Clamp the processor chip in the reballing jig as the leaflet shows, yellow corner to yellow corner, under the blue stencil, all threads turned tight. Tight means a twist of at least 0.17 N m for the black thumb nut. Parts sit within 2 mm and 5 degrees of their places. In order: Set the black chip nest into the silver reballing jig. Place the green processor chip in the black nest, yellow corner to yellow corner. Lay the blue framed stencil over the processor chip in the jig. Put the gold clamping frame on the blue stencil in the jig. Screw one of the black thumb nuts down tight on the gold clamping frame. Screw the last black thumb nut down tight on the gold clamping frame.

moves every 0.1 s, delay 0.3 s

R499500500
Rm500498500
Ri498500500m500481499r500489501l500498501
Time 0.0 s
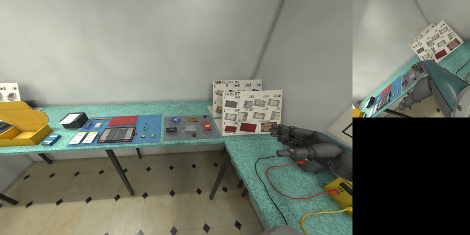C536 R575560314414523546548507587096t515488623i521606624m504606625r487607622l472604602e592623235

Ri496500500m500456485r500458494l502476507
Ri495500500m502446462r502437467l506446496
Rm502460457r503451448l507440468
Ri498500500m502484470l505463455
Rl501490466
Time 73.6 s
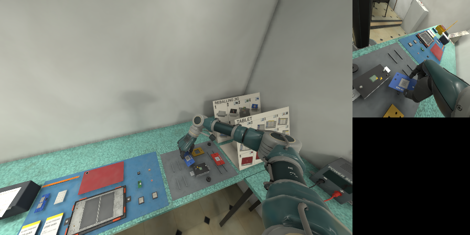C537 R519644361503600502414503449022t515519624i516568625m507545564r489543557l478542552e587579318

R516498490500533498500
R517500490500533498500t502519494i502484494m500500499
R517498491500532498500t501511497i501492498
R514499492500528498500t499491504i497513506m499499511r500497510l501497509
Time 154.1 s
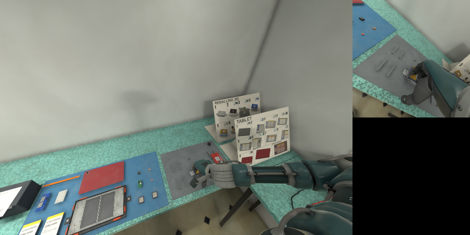C536 R532647333500600500468500595045t515503624i516582626m506543574r490540566l479539559e615569290

R509500509i499509499
R512500506i496507498
R514500501
R512500494i495498500
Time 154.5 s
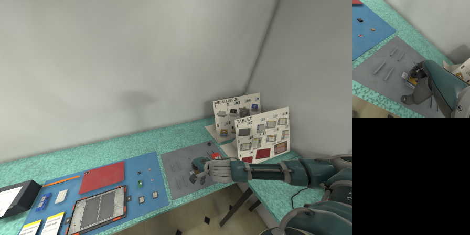C536 R532647337499600500467500595048t515503624i519589626m506543574r490540566l479539559e614570291

R508499490i497495501
R503499488i499493501
R499500487i501491501
R494500488i502491501
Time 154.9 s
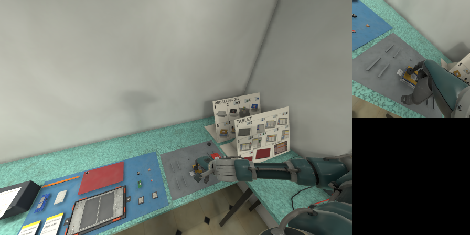C536 R536647337500600500468500595053t515503624i514598624m506543574r490540566l479539559e615566288

R490499489i503492501
R486499492i504494501
R483500495
R485500502i504501501
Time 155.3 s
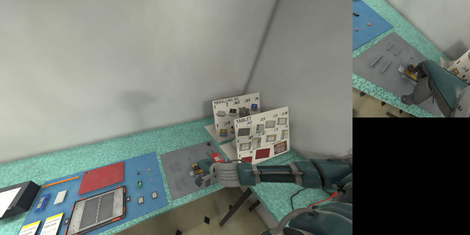C536 R537647333501600500470500595049t515503624i512591625m506543574r490540566l479539559e616564287

R491500507i502504501
R496500510i501506500
R500500510i499507500
R505500510i499509499
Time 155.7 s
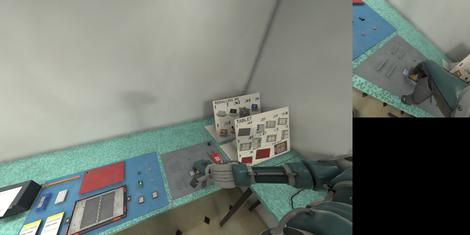C536 R532647333500600500468500595045t515503624i516583626m506543574r490540566l479539559e615569290

R509500509i499510499
R513500506i496509498
R514500501
R512500495i495498500
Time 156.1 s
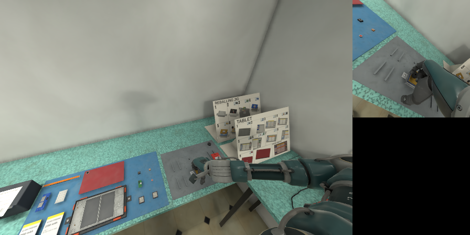C536 R532647337499600500467500595047t515503624i519588626m506543574r490540566l479539559e614570291

R508500490i497495501
R503499487i499494501
R499499487i501492501
R494499488i502490501
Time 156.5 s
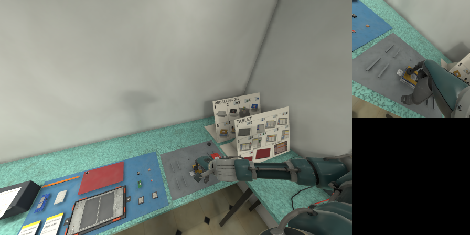C536 R537647337500600500468500595052t515503624i514598624m506543574r490540566l479539559e615566288

R490500489i504490502
R486500492i504493501
R482500495i504495501
R484500502i504500500
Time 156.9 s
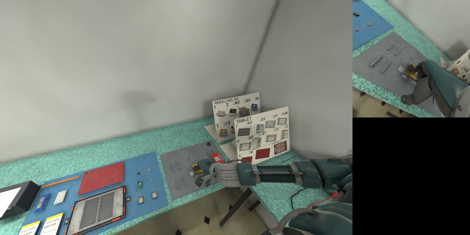C536 R537647333501600500470500595049t515503624i512592624m506543574r490540566l479539559e616564287

R491500508i502503500
R497500510i501505500
R501500511i499506500
R503500515i499508500
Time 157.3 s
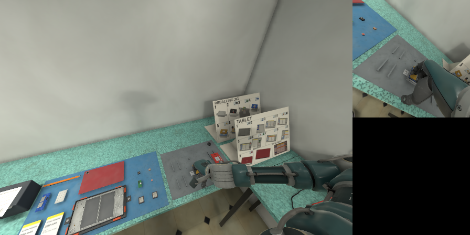C536 R532647333500600500468500595045t515503624i517584626m506543574r490540566l479539559e615569290

R505500518i498508500
R505500513i498506499
Ri497501499
Ri498499500
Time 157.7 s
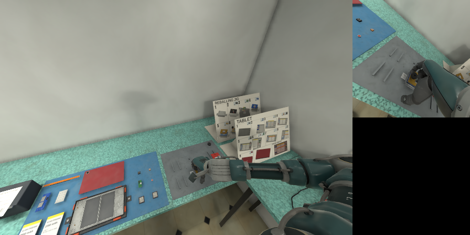C536 R532647338500600500468500595048t515503624i518590626m506543574r490540566l479539559e614571291

Ri499498500
hold
hold
R506500493
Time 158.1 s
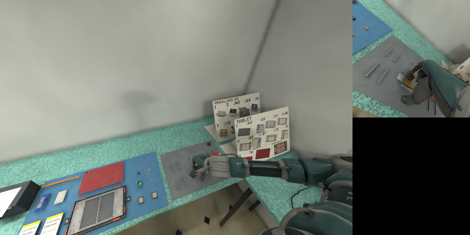C536 R532647340500600500468500595049t515503624i515592625m506543574r490540566l479539559e614571291

R511500488
R512500487
R509500488i500495501
R504499487i500491501
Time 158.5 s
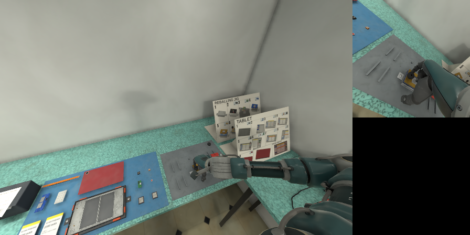C536 R534648339500600500468500595050t515503624i515593625m506543574r490540566l479539559e614570290

R499499486i501489502
R494499487i502488502
R489500488i504489502
R486500492
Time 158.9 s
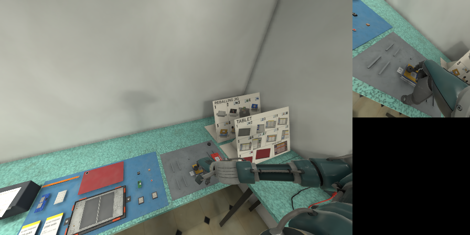C537 R537647335500600500469500595052t515503624i512597624m506543574r490540566l479539559e616564287

R484500496i505497501
R488500503i501503500
R492500507i499506499
R496500509i498508499
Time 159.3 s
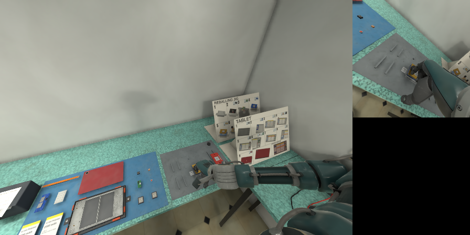C536 R534648332500600500469500595046t515503624i516584626m506543574r490540566l479539559e615566288

R500499511i498509499
R505499511i498510499
R509500510i497511498
R513500507i496509498
